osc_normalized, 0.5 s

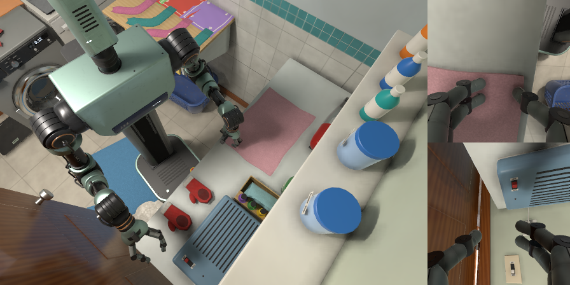R 510 -260 1094, 77 0 -64, 0 100 0, 45, tips 0 -32 145, 12 31 146, -12 30 146. L 305 294 879, 1 0 -100, -98 -18 -1, 36, tips 0 27 146, 12 -26 147, -12 -26 147. Base. Camera 611 -73 2033, -28 24 -93, 64 77 0

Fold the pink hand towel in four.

[0.000, 0.000, 0.000, 0.000, 0.000, 0.000, 0.28, 0.000, 0.000, 0.000, 0.000, 0.000, 0.000, 0.000, 0.000, 0.000, 0.009, 0.000, -0.007, 0.000, 0.000, 0.000, 0.73, 0.000, -0.070, -0.018, 0.000, 0.046, -0.013, 0.000, 0.052, -0.014, 0.000, 0.000, 0.000]
